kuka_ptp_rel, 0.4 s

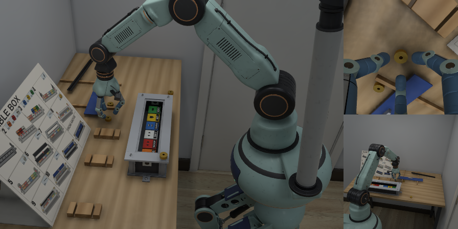R joints 15 34 88 3 48 -24, 514 -148 845, 0 0 -100, 99 12 0, 38, tips 0 -27 147, 24 13 147, -23 14 147. Torso joints 215. Base. Camera 281 896 1620, -1 -80 -59, -100 -3 6

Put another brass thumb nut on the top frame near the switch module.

PTP_REL {A1 -0.10, A2 1.18, A3 -0.06, A4 0.12, A5 -0.92, A6 -0.10}
GRIP(37.8)
